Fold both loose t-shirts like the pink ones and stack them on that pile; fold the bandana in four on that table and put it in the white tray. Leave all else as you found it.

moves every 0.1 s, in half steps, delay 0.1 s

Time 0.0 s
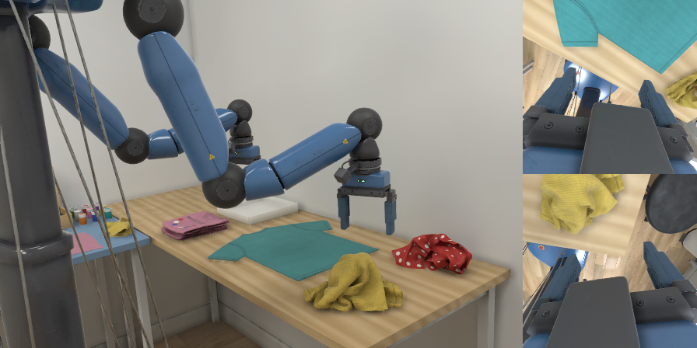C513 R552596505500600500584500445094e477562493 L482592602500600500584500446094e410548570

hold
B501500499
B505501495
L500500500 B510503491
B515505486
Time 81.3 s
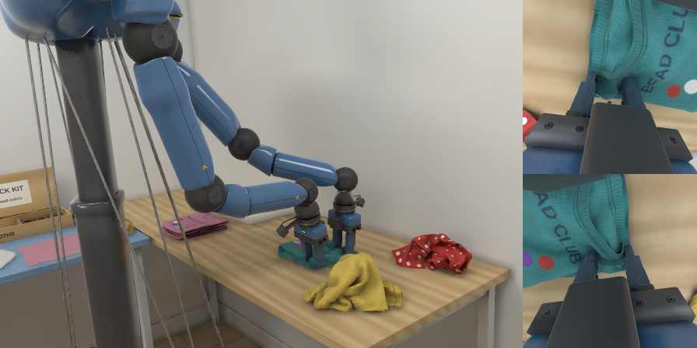C513 R529646584509598517558509419040e462573526 L553646601495600506442492581033e483557609

R496506505500500500490 L496506505503500501494
R496506505499500503493 L496506505
R496506505499500503490 L497506506500500500490
R496506505500500500491 L495506508498500501490
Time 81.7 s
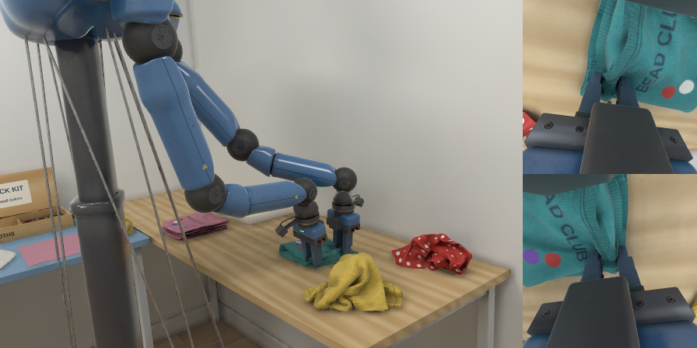C513 R529646585509598517558509419023e462573526 L552646602495600508442491581020e482558609

R496506505500500500490 L494506506498500501492
R498506504 L494506506
R498506504498500501492 L494508506500500500493
R496506505 L495508508
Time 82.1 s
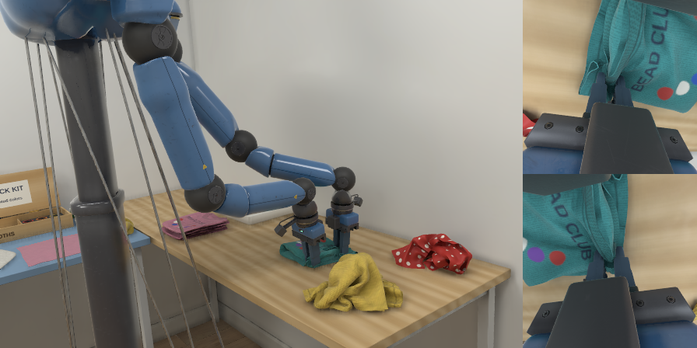C513 R528646586510598517558509419014e462573526 L552646603495600507442492581012e481559610

R496508505501500502493 L495508508501500502494
R496508505501500502493 L495508508501500502494
R495506503498500501494 L494508506500500500495
R495506503498500501494
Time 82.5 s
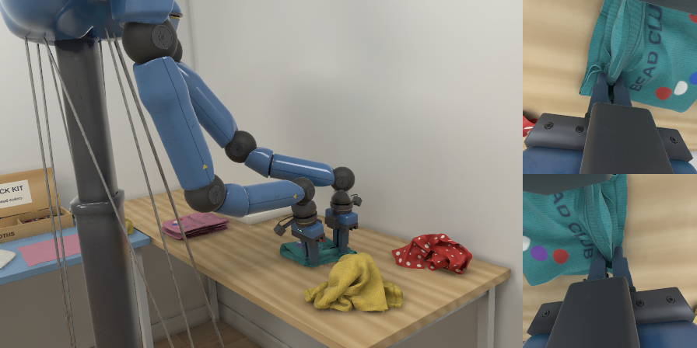C513 R527646587510598518558509419013e462573527 L551646604495600507442491581011e481559610

R497508502499500503494 L496508505
hold
L498508504501502502500
hold
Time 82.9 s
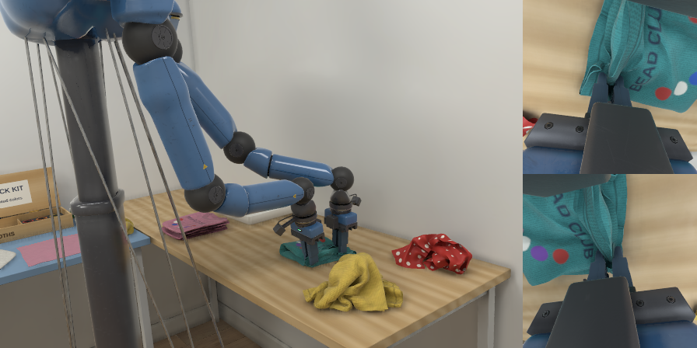C513 R527646587509598517558509419012e462573527 L551646604495600507442492581011e480560611

hold
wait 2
R497500502 L496500505
R496492505 L494492506
R496480505 L495480508
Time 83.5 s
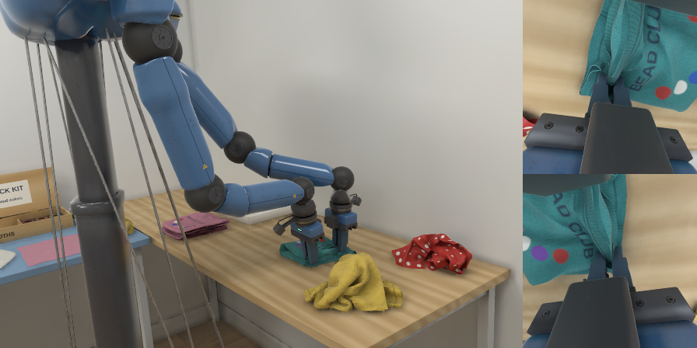C513 R527646587509598517558509419012e461573527 L551646604495600507442491581011e479560611

R494470506 L497470506
R494466506 L494466506
R494466506 L496464505
R496468505 L496468505
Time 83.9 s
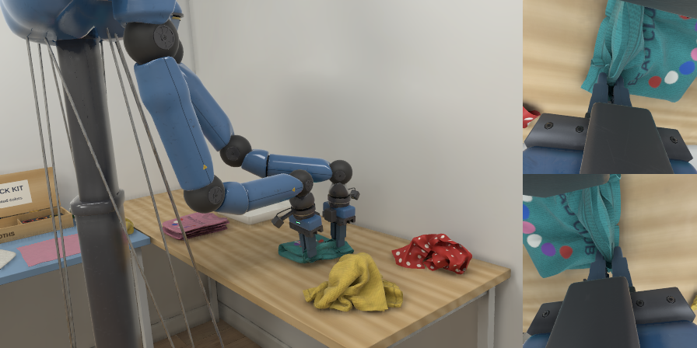C513 R526640588509598517558509419012e461573527 L550640606495600507442491581011e476563612

R496474505 L496474505
R498480504500498500500 L499480505
R499486503 L499488503
R498494501 L498494501
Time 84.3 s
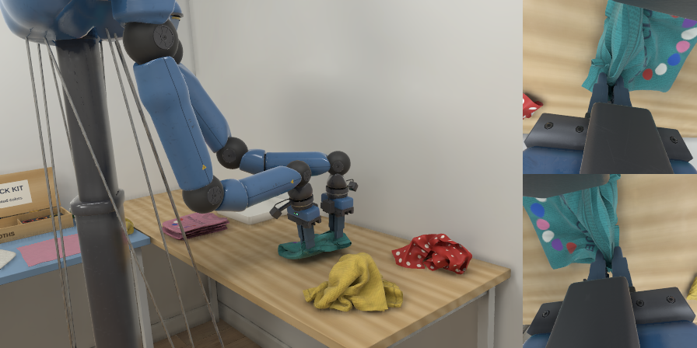C513 R525634589509598517558509419012e460573526 L549634607495600507442491581011e473564612

hold
hold
L500500500
R500498500
R496490505 L498490504499500498500
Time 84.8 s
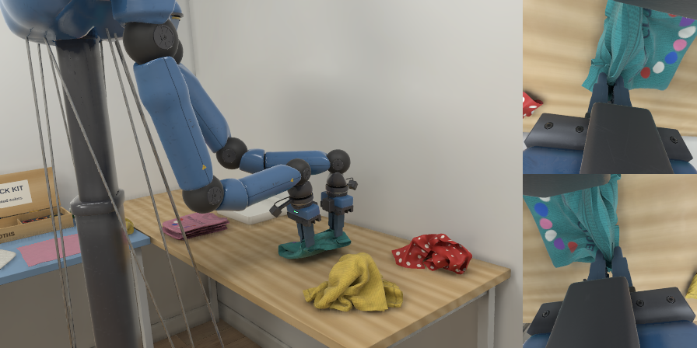C513 R525633589509598517558509419012e460573527 L549633607495600507442491581011e473564612

R491478512499500498500 L493478509498500497500
R486466520498500497500 L490464515498500497500
R482456525497502495500 L486454520497500495500
R480452526497502495500 L484452524497500495500
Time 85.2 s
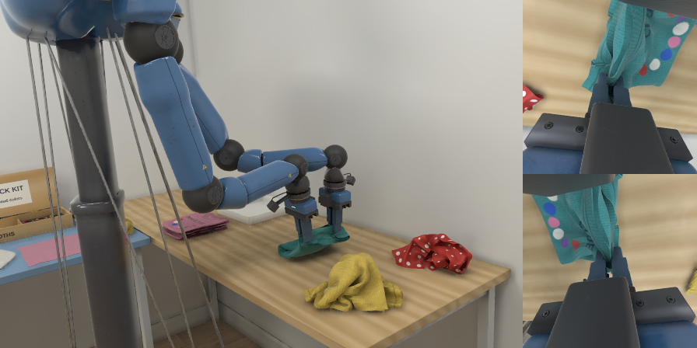C513 R524629592510598516559507419012e460573527 L548629609497600506442493581011e470566614

R479454524497500495500 L482454525497500495500
R481456523497500495500 L482456525497500495500
R484456524497500495500 L483458526499500494500
R484458524495498496500 L481458527499498494500
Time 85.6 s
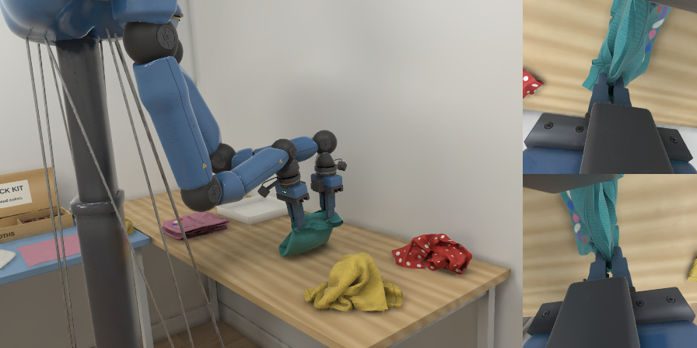C513 R519618597515598514558503419012e459573530 L544618614501600504441498581011e464569616

R481460523495494496500 L478460529497496495500
R480458521497490495500 L474460531495490496500
R478458522494486494500 L473460532494486494500
R478460522494484494500 L469460534494484494500
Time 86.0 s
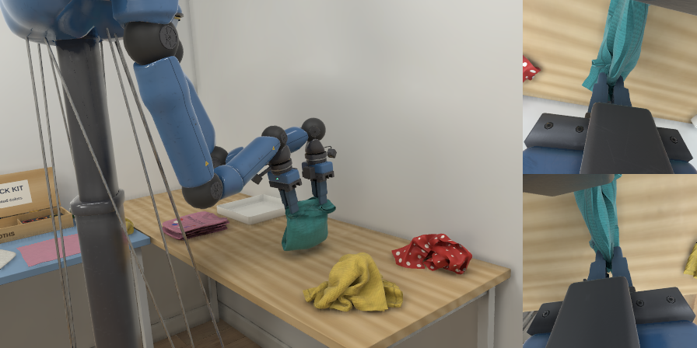C513 R515609602518598512561498421012e459572533 L539609620505600501438502579010e458571619

R479462519494484494500 L469462534495484496500
R483470515494482494500 L471470529494484497500
R489478509494482494500 L475478524492482495500
R496482505497482495500 L481484518495482496500
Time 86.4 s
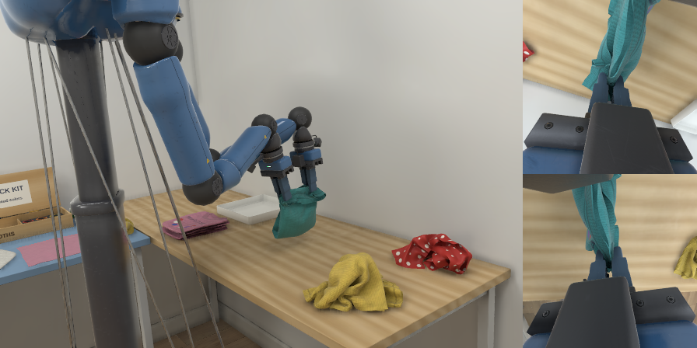C513 R511601607521597510571492430012e459571537 L532601627510600497429509570010e453573621

R500486500495480496500 L483488515496480498500
R502492499496480498500 L484490512495480499500
R502492499496480498500 L484492512495480499500
R502492499496480498500 L486494511495480499500
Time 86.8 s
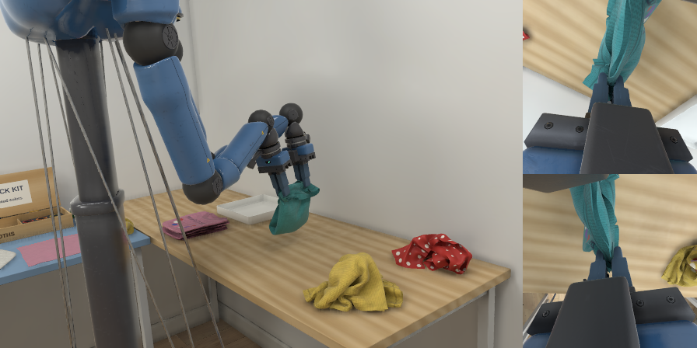C513 R511598607523597510580487441011e459571538 L528598631513599495420513559010e449574622

R502492499495480496500 L486494511495480499500
R503494498495480496500 L486492508495480496500
R505496497496480498500 L487494505496480498500
R507496496496480498500 L489496504495480499500
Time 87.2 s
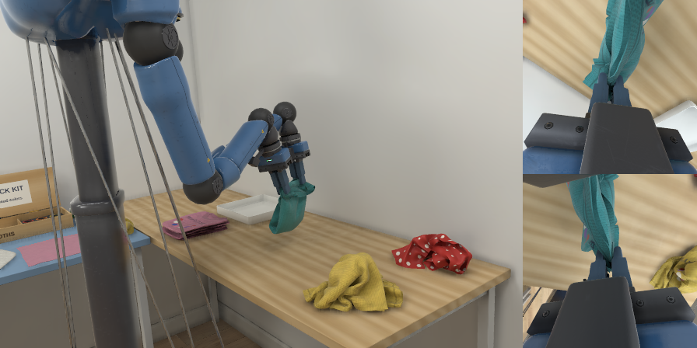C513 R511597607524597510587483454011e459571538 L525597633516599493413517545010e446574622

R509496495496480498500 L490496503495480499500
R509496495496480498500 L492496502495482499500
R509498495496484498500 L494498501496484498500
R507500496496488498500 L496500500497488499500
